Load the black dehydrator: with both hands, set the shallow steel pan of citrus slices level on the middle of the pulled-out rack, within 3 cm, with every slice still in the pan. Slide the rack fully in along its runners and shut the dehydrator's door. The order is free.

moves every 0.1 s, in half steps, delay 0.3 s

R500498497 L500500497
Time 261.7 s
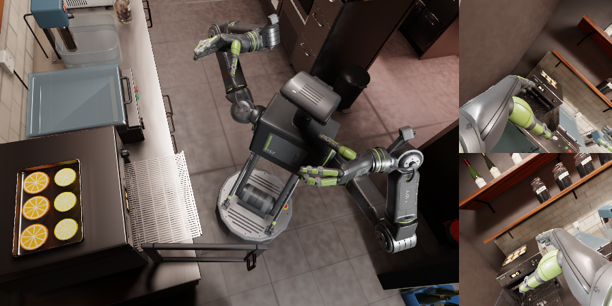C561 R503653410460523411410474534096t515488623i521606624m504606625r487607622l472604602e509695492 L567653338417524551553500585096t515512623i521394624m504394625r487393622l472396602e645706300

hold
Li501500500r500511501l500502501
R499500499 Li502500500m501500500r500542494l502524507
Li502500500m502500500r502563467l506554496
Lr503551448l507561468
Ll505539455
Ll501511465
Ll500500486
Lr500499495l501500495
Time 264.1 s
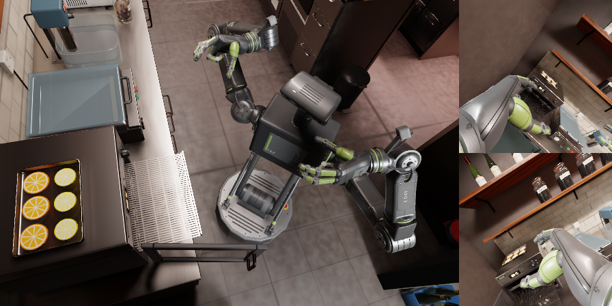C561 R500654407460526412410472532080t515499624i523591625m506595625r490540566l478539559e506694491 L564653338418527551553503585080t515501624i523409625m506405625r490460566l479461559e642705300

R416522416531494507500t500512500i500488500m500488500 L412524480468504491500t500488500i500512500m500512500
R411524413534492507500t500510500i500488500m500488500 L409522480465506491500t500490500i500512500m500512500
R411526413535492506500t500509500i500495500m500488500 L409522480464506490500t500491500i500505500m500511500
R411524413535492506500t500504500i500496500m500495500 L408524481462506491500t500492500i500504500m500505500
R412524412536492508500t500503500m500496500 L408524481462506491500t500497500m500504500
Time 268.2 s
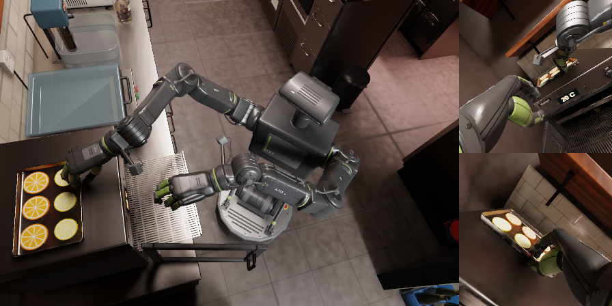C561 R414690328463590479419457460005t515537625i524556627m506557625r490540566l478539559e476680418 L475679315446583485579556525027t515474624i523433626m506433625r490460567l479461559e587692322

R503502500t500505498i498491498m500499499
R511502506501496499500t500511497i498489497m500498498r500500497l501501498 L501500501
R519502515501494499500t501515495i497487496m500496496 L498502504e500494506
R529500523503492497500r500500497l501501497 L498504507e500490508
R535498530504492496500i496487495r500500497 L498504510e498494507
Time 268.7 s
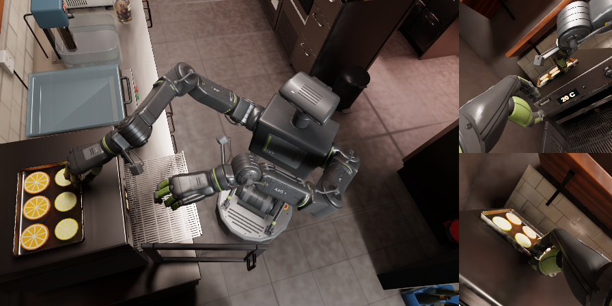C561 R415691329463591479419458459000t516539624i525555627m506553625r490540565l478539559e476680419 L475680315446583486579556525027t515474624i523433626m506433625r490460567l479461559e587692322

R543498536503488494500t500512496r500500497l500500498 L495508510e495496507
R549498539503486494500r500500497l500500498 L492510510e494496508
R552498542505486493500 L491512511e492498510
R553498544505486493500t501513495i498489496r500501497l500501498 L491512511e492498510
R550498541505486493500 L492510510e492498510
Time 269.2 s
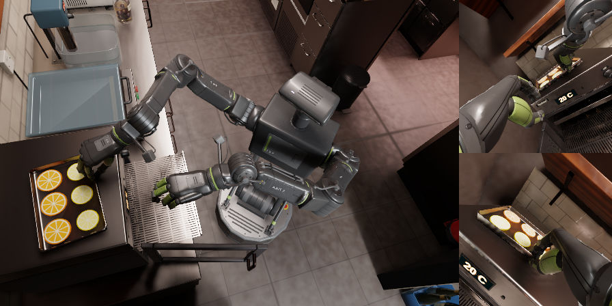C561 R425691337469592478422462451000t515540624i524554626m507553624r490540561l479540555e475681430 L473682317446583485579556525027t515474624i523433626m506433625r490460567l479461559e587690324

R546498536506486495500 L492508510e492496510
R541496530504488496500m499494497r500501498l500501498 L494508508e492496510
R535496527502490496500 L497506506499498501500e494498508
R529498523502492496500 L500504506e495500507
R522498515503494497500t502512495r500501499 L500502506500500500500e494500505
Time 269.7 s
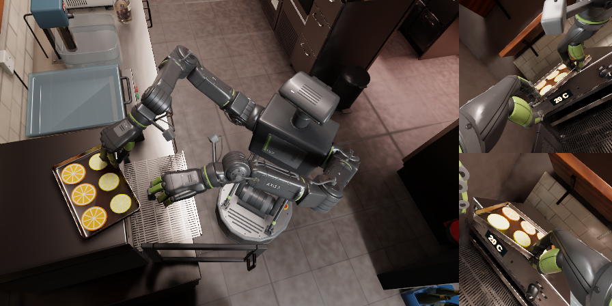C561 R438691348477595478427468439000t515540624i525553626m506554624r490541557l478541552e474684442 L469686320446583485579556525027t515474624i523433626m506433625r490460567l479461559e586689326

R514496509
hold
hold
hold
hold
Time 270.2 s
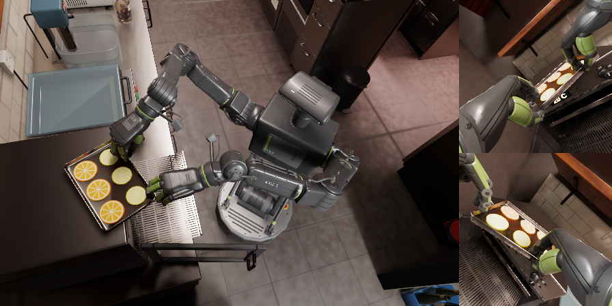C561 R441691351479596479429470437000t515539624i525552626m506553624r490542556l478542551e474685445 L468686321446583485579556525027t515474624i523433626m506433625r490460567l479461559e585688326

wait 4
L497498508500492500500
L489500512500484500500
L485502516499482501500
L486504515499482501500t500495500i500506499m500504500
L492508510500486500500
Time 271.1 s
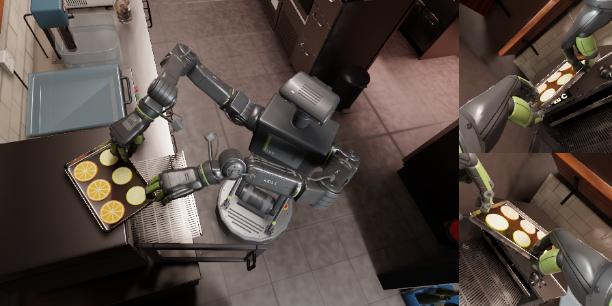C561 R441691350479596479429470437000t515539624i525552626m506553624r490542556l478542551e474685445 L467687322447583482577556530027t515474624i523433626m506433625r490460567l479461559e583687329

L498512504i500505500m500504500
L504510499t500496500i500504500m500504500
Rt502514496m500496498r499501500 L509508498i500504500m500504500
L507506499t500497500i500505500m500504500
L506504500t500496500i500504500m500504500
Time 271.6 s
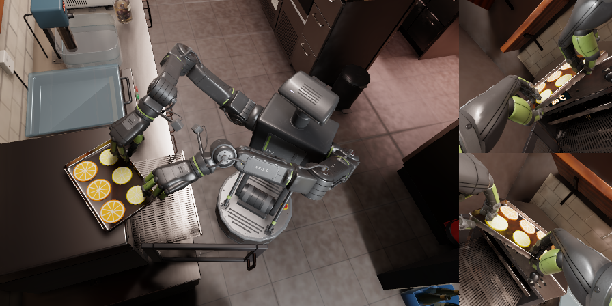C561 R441691351479596479429470437000t515539624i525552626m506553624r490542556l478542551e474685445 L464690323449583477574556537014t515468624i524440625m506438625r490460567l479461559e580687333

L506504500i500504500m500504500
L504504502t500496500i500501500m500504500
Lt500501500m500505500
L504498502m500505500
Lt500499500i500502500m501500500r500500499
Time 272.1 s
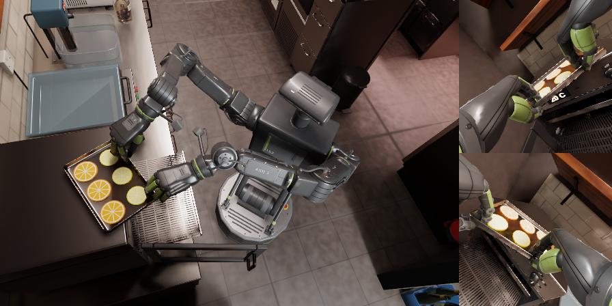C561 R441691351479596479429470437000t515539624i525552626m506553625r490543556l478542551e474685445 L465691323449583477574556537006t515464624i524443626m506444625r490460567l479461559e581687332

Lt500490497i499506498m500502498r500500498
Lt501482494i498509496m499505496r500500497l500500498
Lt502480493i498511496m499507496r500500497l501500497
Rt503516494i496489496m499494497 Lt502480492i498512495m499507496r500500497
R503494500t504521491i495487495m499492496 L504494502m500507496r500500497l501499497
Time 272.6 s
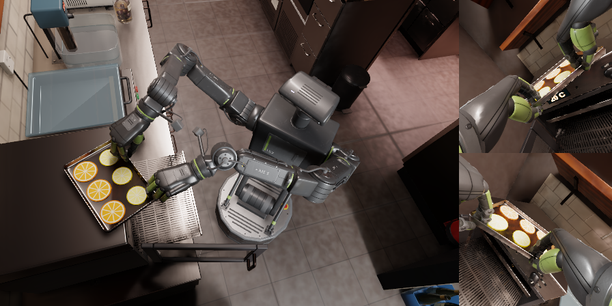C561 R441691351479595479429470437000t515540624i525553626m506553625r490543556l478542551e474685445 L465691323449583477574556537001t516462624i524444625m506448624r490460564l479461558e581687332

R503490500t504522490i495486494m499491495 L504490502t501481492i497513495m500508496r500500497
R504484502i496485494m499490495 L504482502r500500497l500500498
R504478502 L504478502r500500497l500500498
R504474502 L506476503
R506474500m500491495e500498492 L506476503
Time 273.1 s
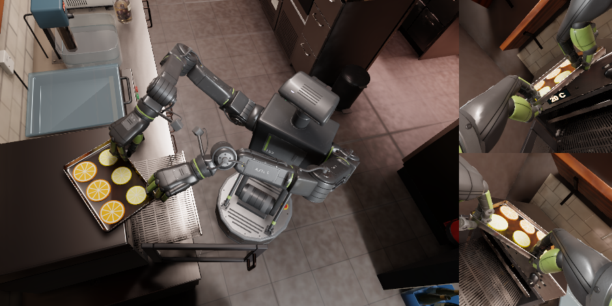C561 R441690351479596479429471436000t515540624i524552626m506553625r490543556l478542551e474685445 L465690323449583477574556537000t516461623i524444626m506448624r490460560l479460555e581687333

R506482500 L504484502r500499498l500499498
L504492502
hold
Lm499507496r499499499l500499499
R507496502
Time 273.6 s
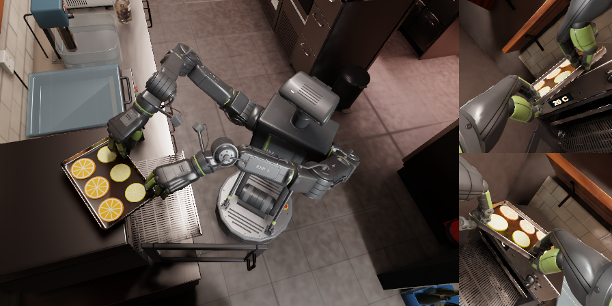C561 R441685351479596479429471436000t516540624i526552626m506552625r490543556l478542551e475683443 L465686323449583477574556537000t516461624i524444626m507448624r491460557l479460552e580686335

R517494504499502501500 L514496501499504501500
R529494506499506501500 L523496498499508501500r500498499l500499500
R546496507501510501500 L534498496499512501500
R558496507501514501500 L543498497499516501500e542496462
R570494509500516500500 L553498496500520503500
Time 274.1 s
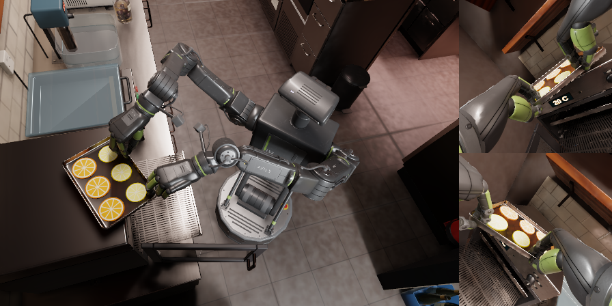C561 R445685351478595479427470439000t516540624i526552626m506552625r490543556l478542551e476683444 L467686323448583479575556534000t516461624i524444626m506448624r490458556l478458551e582686332

R580494511500516500500 L558496496501522501500
R589496512500518500500 L561498496500524500500
R594496512500518500500 L564498496500528500500
R596498511500518500500e539464489 L565500498500528500500
R593506510500516500500t503523490i494484493m500492496 L561506499500526500500
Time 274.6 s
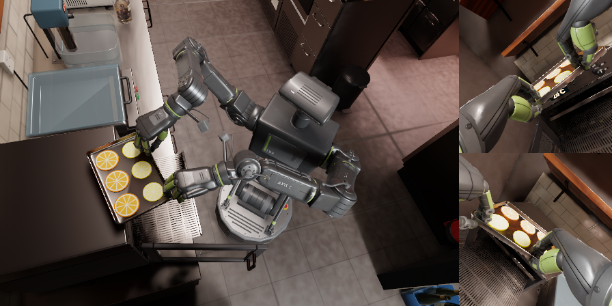C561 R465685354475595483418470452000t516539624i526552626m506552624r490543556l478542551e483675444 L482686322444582489580557518000t516461624i524444626m506448624r490457556l478458551e597687319

R574532511500510500500 L551532505500520500500
R552558513500504500500 L536562510500514500500e541534465
R528580510i491484493m500495497 L519584512
R511590506 L505592512
R501594504e472522499 L498596507501502501500
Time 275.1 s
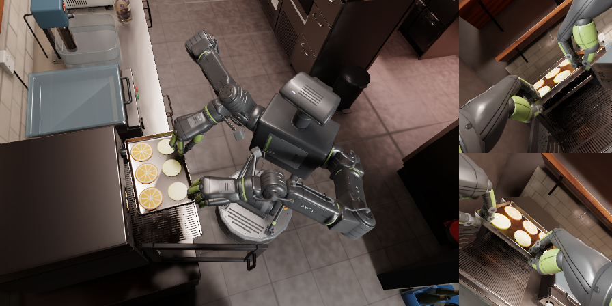C561 R484693357473595486413470461000t517539624i528552626m506551624r490543556l478542551e491669444 L495693322443582499582557504000t516461624i524444625m506448624r490457556l478458551e610695307

R499592501e469524493 L495596507
R492590497 L489592502
R485586495 L482590500
R476584492 L473586497e475544493
R471576491i491483492m499496498 L468578497
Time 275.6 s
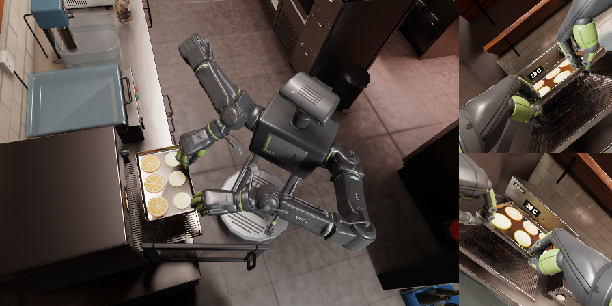C561 R483718358473595486413470461000t518539624i528552626m507551624r490543556l478542551e484673443 L494719323443582500582557503000t516461624i524444625m506449624r490457556l478458551e613707301

R471566491 L468568497
R476554492 L473556497
R488540495i495484493 L487542498
R499528499500498500500e484516488 L497530500499500501500
R503514500 L501514501
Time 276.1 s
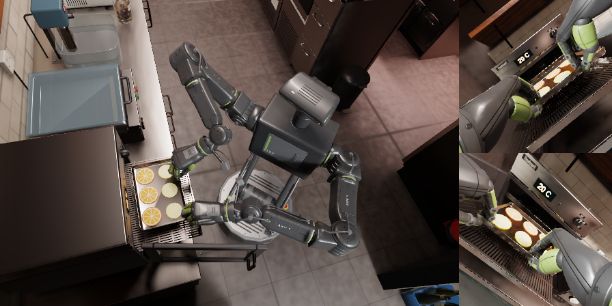C561 R475739356474595486413470461000t516539624i524552626m506551624r490543556l478542551e477679438 L485739321443582500582557503000t516461624i524444625m506449624r490457556l478458551e606719300

Rt504524490i499485494m499494497 L501504501
hold
R503496500
R503498500t503522491 Lt500482493i497512495m499506497
R504504499t502520492m500495497 L504504502t500484494i497511496m499505498
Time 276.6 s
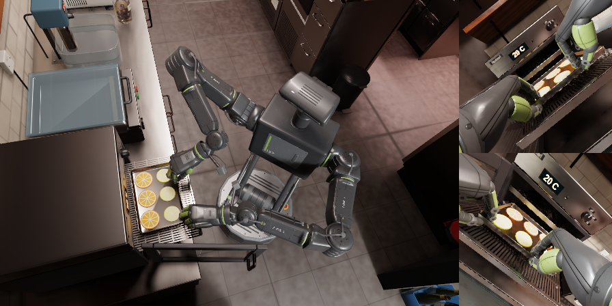C561 R474743355474596486413471460000t516540624i524553626m506552625r490543556l478542551e475681437 L485744320443582499582557503000t516461624i524444626m506449624r490457556l478458551e605723300

R506512500t502518493i497486495m500496498 L506512503t499485495m500504498
R506514500 L506516503t500486495
R506512500t502517493m500497498 L503512503t500487495
R504508502i496487495 L503508503i499510496m500503498
R503504500t500513495i497491496m500498499 L503510503t500491497i499508497m499503499
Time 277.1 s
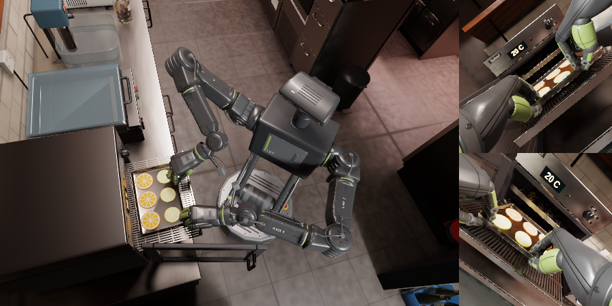C561 R474746355474596486413471461000t516539624i525553626m506552624r490543556l478542551e475682436 L485746320443582499582557503000t515462624i523444626m506448624r490457556l478458551e605725299

Rt500505499i499497499m500499500 Lt500498499i499503499m500501499
R503502500t500499500i500502500m500501500 L500506503t500502501i499499500m500499500
R503500500t500498500i500505501m500504500 L499504501t500505501i499498500m500498500
R503500500t500496499i501506500m500506500 L499504501t500507501i500496500m500496500
R500498500t500493499i500509498m500508501r500499502l501498502 L499502501t500509501i500496499m500493500r500502504l501502503
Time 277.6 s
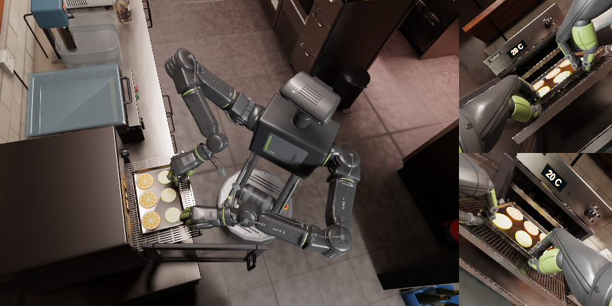C561 R474747355474595486413470461000t516537625i525553626m506552624r490543556l478542551e474682435 L485747321443582499582557503001t515460623i523442626m507446625r490457556l478458551e606726299

R499494501t499493499i500513499m500507501r500498506l500499503 L499498501t501510501i501497499m500493500r500501504l500501503
R501478501t499498500i499507498r500499504l501498506 L500482500t501511501i501499499m500496500r500502507l500501504
R507464505500498500500t499501500 L507464502t502511502i501500500l500501502
R518464508503488500500i500498500r500500502l500500503 L526450508500504500500t501503501r500500504l501502504e521454500
R528474513506476497500t500502500l500500502 L549448518499508499500t500497500r500500502
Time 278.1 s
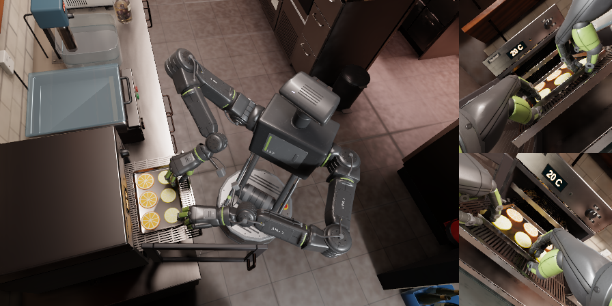C561 R474745355474596486413471460018t516529624i524564625m506561625r490541561l478540555e475682436 L484745321443582500582557503016t515468624i523438625m506438625r490459560l478459554e605724300

R533484516507470493500i500499500r500500502 L571460528500512497500t499495500r500500502l501501503
R535492517507466493500r500500502 L587472534500516497500r500500502
R533496516509464495500r500500502l501500501 L594476536500518497500l500500502
R533496516510464493500r500500502 L597478539499520496500t500499500r500500501
R536496516509466492500 L596478540499520496500
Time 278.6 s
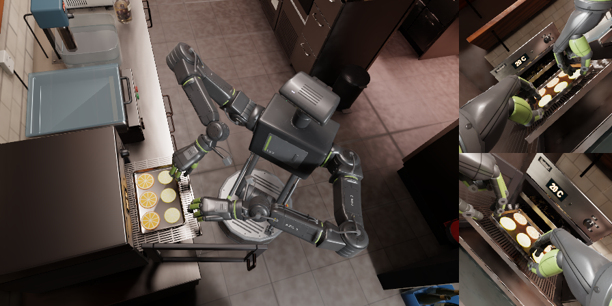C561 R480740358480597486423476441015t515532624i524562625m506562625r490541563l478539558e474686447 L498735327444583504583556495016t515469625i524438625m506438625r490460565l479461558e617714298

R537496517507466493500r500499501 L597476542500520497500t500506500i500494500m500494501e579484504
R535496517509466495500r500499501e485544522 L596476540500518497500t500518500i500482500m500482501
R533496516509466495500e485542516 L594478539499518496500t500529500i500474501m500474501
R529506514509464492500e486542515 L594480539499520496500t500529500i500470500m500470500
R522516510507464493500e487542512 L590480537499520496500t500521499m500479499
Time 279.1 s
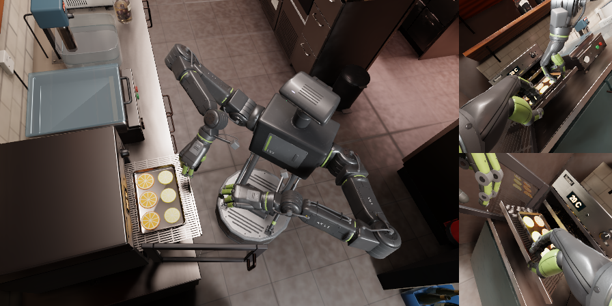C561 R490739363490599489446486417015t515532624i524562625m506562625r490540566l479539559e470697456 L524729338448584512582554480029t515475625i524431625m507431626r490460566l479461560e639709298

R512532505509468495500e484546506 L579482534502516496500
R501540501507472496500e484548503 L566484529502514496500
R485530495504482496500 L551488521500512497500
R474516492503490497500 L536490516499508499500
R480506496 L519496507
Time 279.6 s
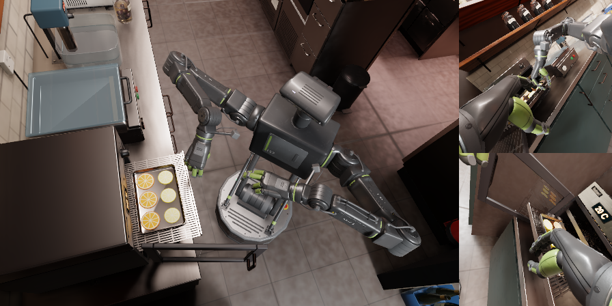C561 R494746365498600495476495403015t515532624i524562625m506562625r490540566l479539559e466709458 L548724348453586520579551466089t515505624i524401626m507401625r490460566l479461560e656714301

R494500500 L507498502
hold
hold
Rm500501501
L500498500
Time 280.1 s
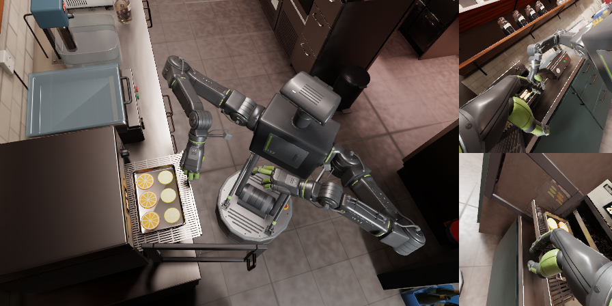C561 R491748364499600496479496402015t515532624i524562625m507561625r490540566l479539559e465713459 L552723349454587520579550464090t515505624i524401626m507401625r490460566l479461560e659715302

Rm500502501 L499498499
L496498498
hold
Rm499502500
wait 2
R485500498494504503500m499502501
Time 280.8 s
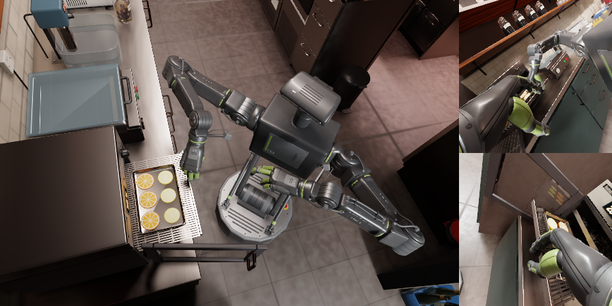C561 R491748364499600496479496402015t515532624i524562625m506561625r490540566l479539559e465713459 L551723349454587520579550464090t515505624i524401626m507401625r490460566l479461560e658715301

R469500493487508504500
R452502489481510506500 L499500501
R440504487475512509500
R430506485471516510500
R426506483468518510500m500503501
R423506483470516511500
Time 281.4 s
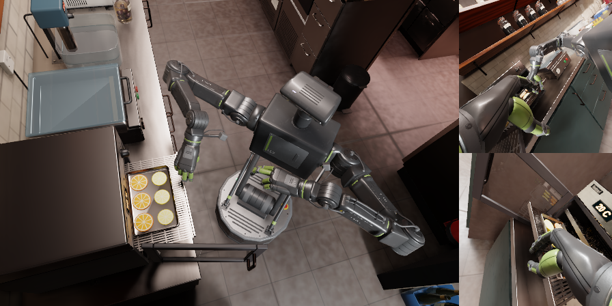C561 R480748361493598480473479406015t515532624i524562625m506561625r490540566l479539559e464725462 L551723349454586520579550464090t515505624i524401626m507401625r490460566l479461560e658715301

R422506482468516513500
R420506480470516514500
R420506480468516515500
R426506481471516515500e518550505
R433506482475516514500
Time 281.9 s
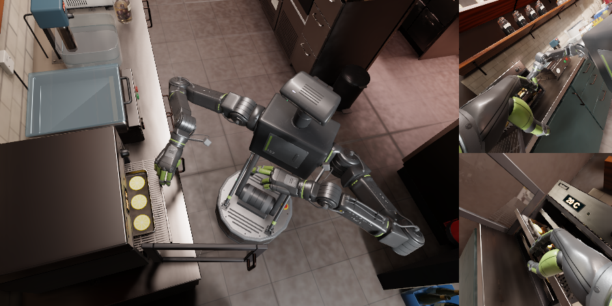C561 R461750356481588457465453419015t515532624i524562625m506562625r490540566l479539559e468750465 L551723349454587520579550464090t515505624i524401626m507401625r490460566l479461560e658715301

R441504486478514512500
R451502488480510510500m499501501
R462500491485508508500
R469500493490506507500
R479500495493506504500
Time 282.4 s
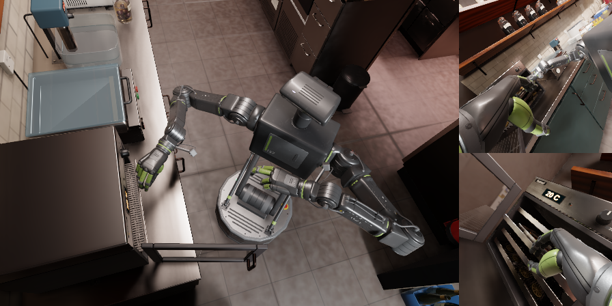C561 R444751350465573442463432436015t515532624i524562625m506562625r490540566l479539559e472762464 L551723349454587520579550464090t515505624i524401626m507401625r490460566l479461560e658715301

R483500496494504503500
R483500496494504503500
R483500496494504503500m500503501
R485498498494504503500
R485498498494504503500
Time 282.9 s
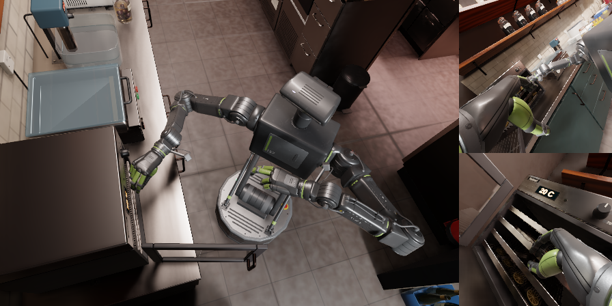C561 R439751349460568438464426443015t515532624i524562625m506561625r490540566l479539559e473767462 L551723349454587520579550464090t515505624i524401626m507401625r490460566l479461560e658715301

hold
R492498500m500505502
hold
Rm500506502
R496498501t500504500i500495500m500499502
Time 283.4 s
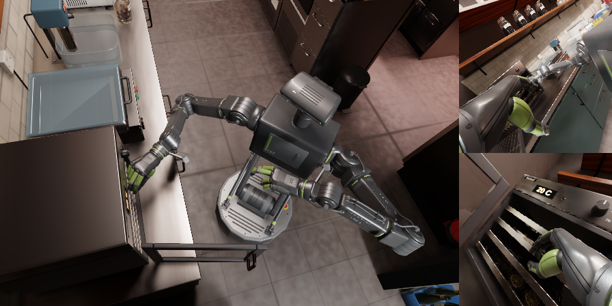C561 R437751348457565437465424446014t515532624i524562625m506559624r490540566l479539559e474770461 L551723349454586520579550464090t515505624i524401626m507401625r490460566l479461560e658715301

R514494504m500498501
R539486505t500504500i500495500m500497501
R566476502501498499500t500501500i500499500m500498499
R580468496503496497500t500506499i499497499m500496499r500500499l500500499
R577464484506494497500t500501500i500498500m500498500r501500500l500500501
R567460472509492498500t500505498i499496499m500497499r500500499l500500499e453436469
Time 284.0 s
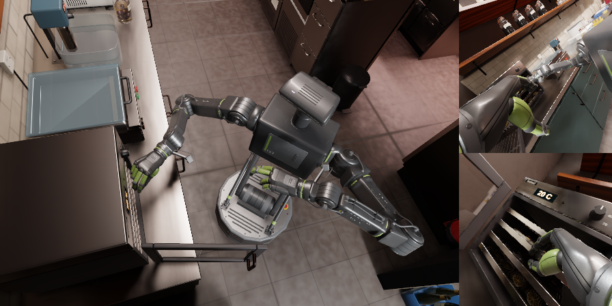C561 R447748348458566437464425445006t515536624i524557625m506557625r490540566l479539559e474771461 L551723349454587520579550464090t515505624i524401626m507401625r490460566l479461560e658715301

R558460469510490496500t500499500i500501500m500502500r500500501l500500501e451422464
R551462470510490496500t500499501e460432458
R543466470509492495500m500502501e470464443
R540464469509492495500
R541464468510490496500
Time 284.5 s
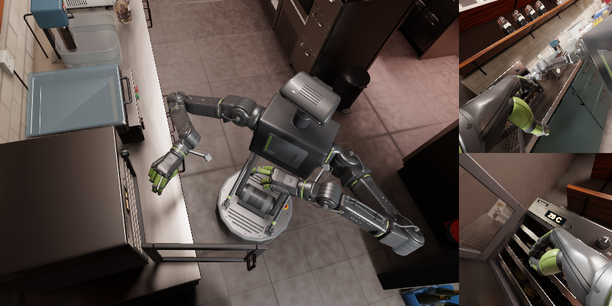C561 R462740342464571440466430437002t515539624i523555625m506556625r490540566l478539560e464756451 L551723349454587520579550464090t515505624i524401626m507401625r490460566l479461560e658715301

R552456462510488496500 L503498500
R565446450513486494500
R575436440516484494500
R584430435519482494500
R587428432519482494500e530434349
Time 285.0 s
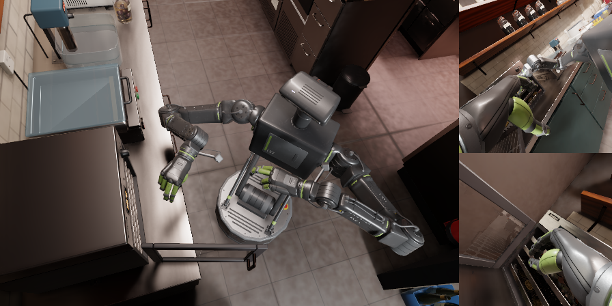C561 R475730331474579445470439427003t515538624i523556625m506556625r490540566l478539560e459754425 L551723349454587520579550464090t515505624i524401626m507401625r490460566l479461560e658715301

R584428426519482494500
R578434416519482494500e544414393
R560448403517482492500e547420417 Le499504499
R538464387515484492500
R516480378512488495500
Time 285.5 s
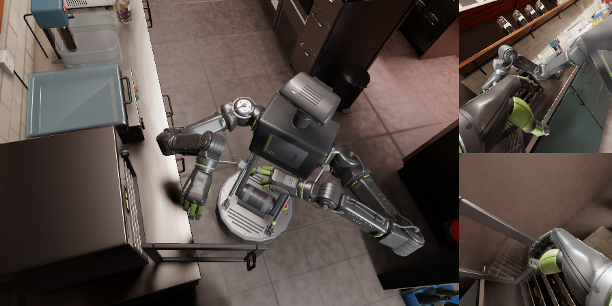C561 R498713311487590458481457412003t515538624i523556625m506556625r490540566l478539560e467734387 L551723349454587520579550464090t515505624i524401626m507401625r490460566l479461560e658715301

R502502380509490495500
R497530398504492496500
R494556430503494497500
R493566477e499548496
R495560515e481556512
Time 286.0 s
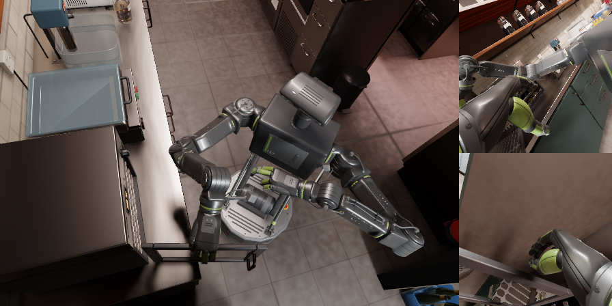C561 R505711281497595470490470405003t515538624i523556625m506556625r490540566l478539560e482723369 L551723349454587521579550464090t515505624i524401626m507401625r490460566l479461560e658715301

R498534537497502500500
R501510545500504500500
R502498547501506499500
R503498548501506499500
R503498560501508499500
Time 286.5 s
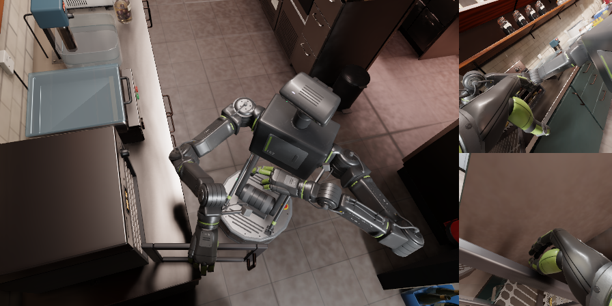C561 R504723283497595470490470405003t515538624i523556625m506556625r490540566l478539560e479732372 L551723349454587520579550464090t515505624i524401626m507401625r490460566l479461560e658715301

R496498573500510500500
R488498589500512500500e470512538 Le499502499
R481498598500514500500t500499500e466516546
R471498596499514501500
R460498593496514501500e455496578
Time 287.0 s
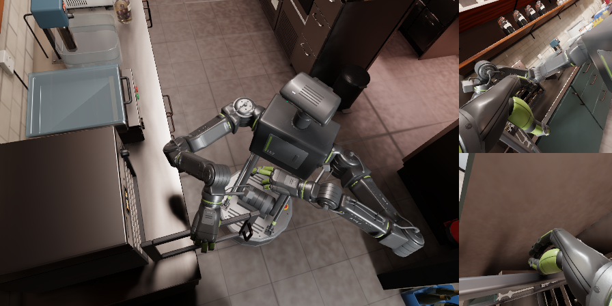C561 R503723303494595471480470407003t515538624i523556625m506556625r490540566l478539560e472735380 L551723349454586521579550464090t515505624i524401626m507401625r490460566l479461560e658715301

R447496591493514501500e453496594
R438498586493514501500
R431502579491514502500
R424498568488514505500
R418500558485516508500
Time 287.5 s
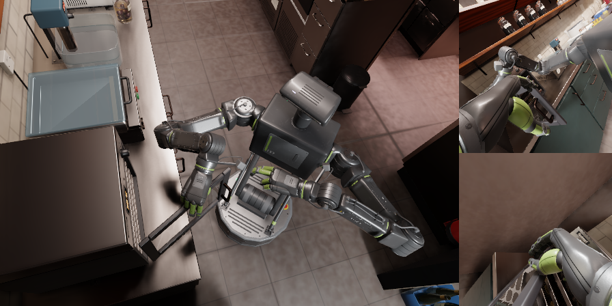C561 R491723325489594466469465412004t515538624i523556625m506556625r490540566l478539560e460736402 L551723349454587521579550464090t515505624i524401626m507401625r490460566l479461560e658716301

R414502548484516509500
R415502537481514509500
R419502524481514509500
R429502513482512510500
R439500507485510511500
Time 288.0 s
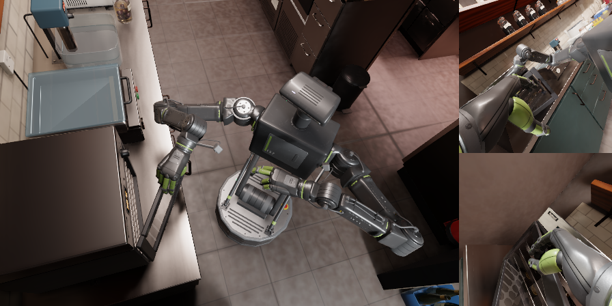C561 R467723339478587455460450423004t515537624i523556625m507556625r490540566l478539560e457740433 L551723349454587520579550464090t515505624i524401626m507401625r490460566l479461560e658715301

R448500502487508509500
R456500499488508508500
R469500498491506505500
R480500499493504504500
R486498499496504504500
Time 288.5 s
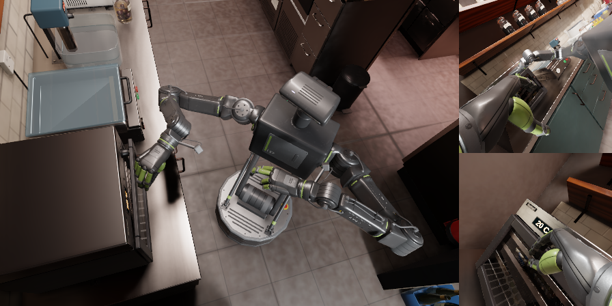C561 R450724341466577447458437435004t515537624i523556625m507556625r490540566l478539560e459740447 L551723349454587520579550464090t515505624i524401626m507401625r490460566l479461560e658716301

R486500502497504503500
R487500501m500503501
Rm500505502
Rm500506502
Rm499507503
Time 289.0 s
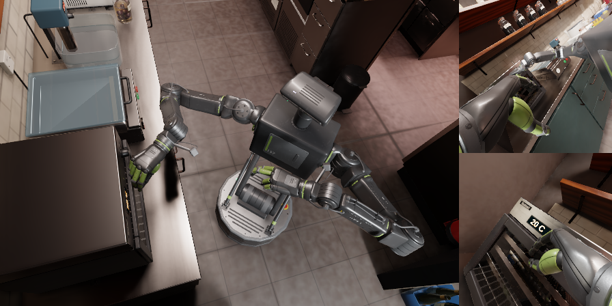C561 R447724340463574444459433439002t515537624i523556625m507552624r490540566l478539560e460740449 L552723349454586520579550464090t515505624i524401626m507401625r490460566l479461560e658715301

R494500505m499508503
R511496515m499509503
R530492524501502499500m499509503
R554486532503500497500
R568482536503500497500t500491500i500509500m500506499
R570480536503500497500t500479500i500521500m501516498
